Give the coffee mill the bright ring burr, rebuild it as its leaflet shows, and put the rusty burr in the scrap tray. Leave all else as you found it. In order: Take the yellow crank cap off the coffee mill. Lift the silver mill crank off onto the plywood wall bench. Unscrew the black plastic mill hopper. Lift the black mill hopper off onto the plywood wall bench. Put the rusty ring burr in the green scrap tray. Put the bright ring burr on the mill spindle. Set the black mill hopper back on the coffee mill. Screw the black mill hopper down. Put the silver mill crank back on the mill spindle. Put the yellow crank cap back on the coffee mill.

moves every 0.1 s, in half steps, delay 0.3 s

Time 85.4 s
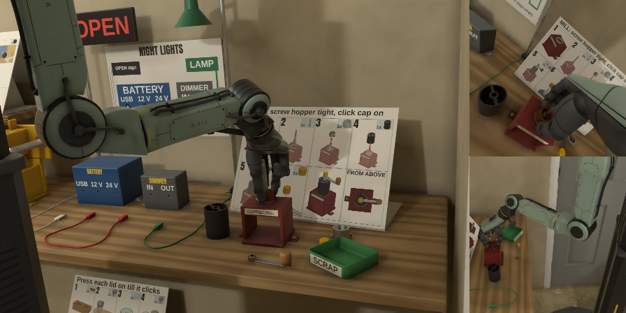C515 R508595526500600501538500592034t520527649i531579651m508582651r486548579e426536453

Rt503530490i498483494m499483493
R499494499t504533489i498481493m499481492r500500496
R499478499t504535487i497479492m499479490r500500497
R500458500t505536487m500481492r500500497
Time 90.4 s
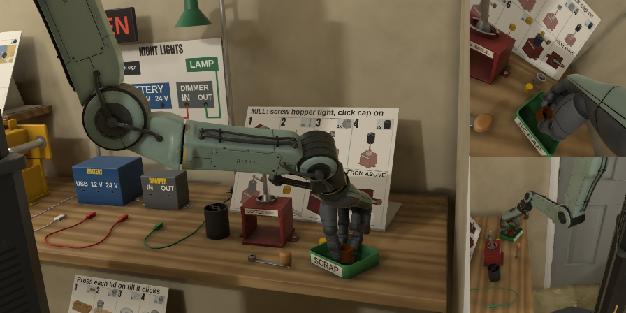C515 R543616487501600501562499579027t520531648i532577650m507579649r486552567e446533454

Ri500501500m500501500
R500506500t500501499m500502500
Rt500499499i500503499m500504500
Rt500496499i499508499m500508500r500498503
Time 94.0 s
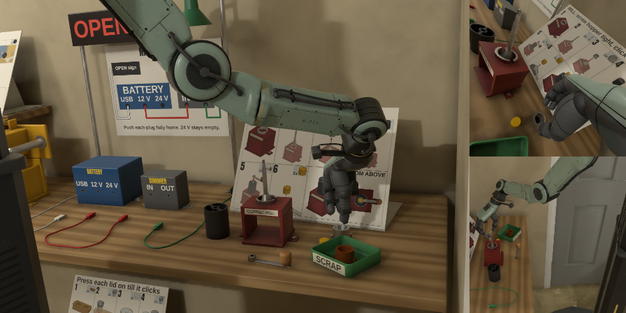C515 R548609518500600500490500600043t519525649i531587650m508588650r486548579e480519467

R500526500
R501514499
hold
R499500499
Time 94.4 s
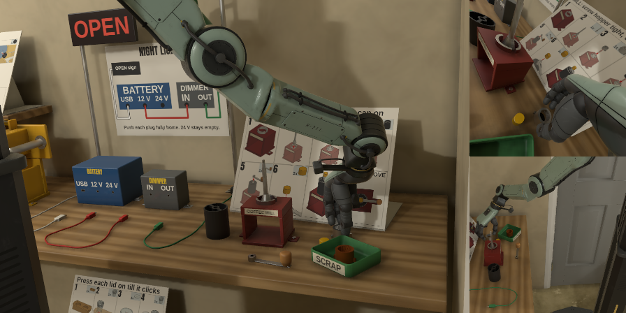C515 R549617518500600500490500600047t519523648i531589650m508589650r486548579e488512469

hold
hold
Rt500502500i500499500m500498500
Rt500505500i500496500m500495500
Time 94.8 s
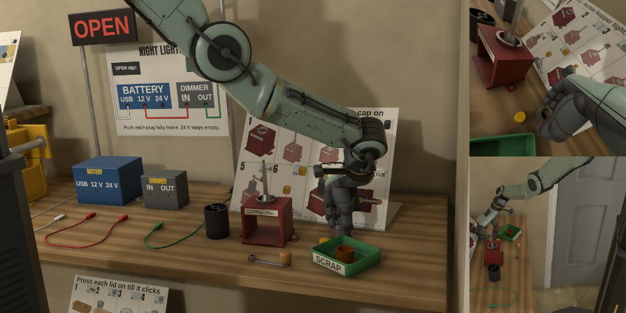C515 R549618518500600500490500600047t519523649i531589650m508589650r486548579e489512469

Rt500505500m500495500
Rt500504500i500496500m500495500
Rt500504500i500496500m500495500
Rt500499500i500496500m500495500
Rt500498500i500496500m500495500
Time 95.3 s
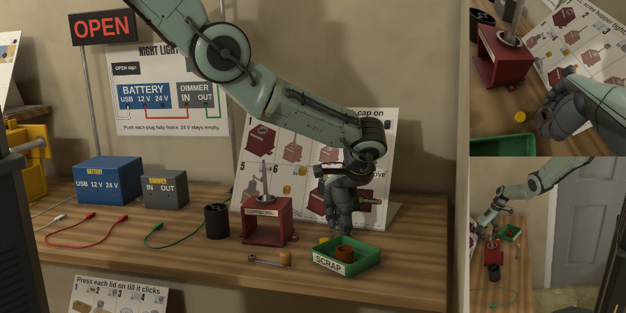C515 R549618518500600500490500600039t519527649i531586650m508585650r486548579e488512469

Ri500496500m500500499
Ri500496500
Ri500496500m500501500
R500500500t500502500i500501500
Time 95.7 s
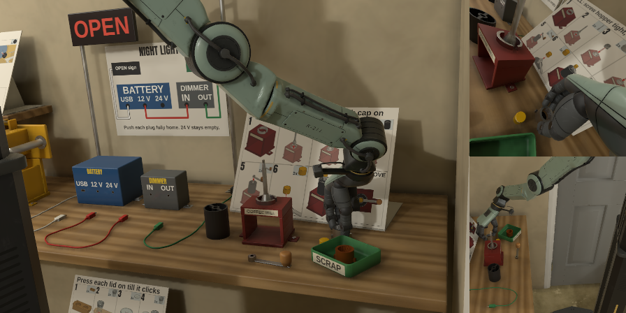C515 R549618518500600500490500600034t519527649i530581650m508580650r486548579e488512469

Rt501514497i499495498m500494498r500500498
Rt502521495i499492497m500490496r500500496
Ri499491498
R501496501t502522494i499489497m499490496r500500496
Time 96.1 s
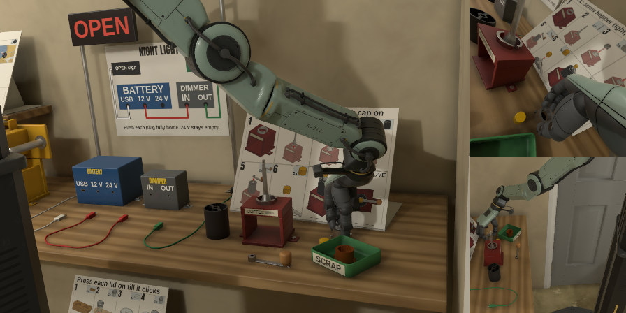C515 R549618518500600500490500600034t519527649i531579650m508581650r486548579e488512469

R500482500t502526493i498487496m499488496r500500497
R500468500500502500500t502528492i498485496m499487495r500500497
R497458500500504500500t503530490i498484495m500486494r500501497
R493452501500504500500t503534488i498482494m499484493r500501497
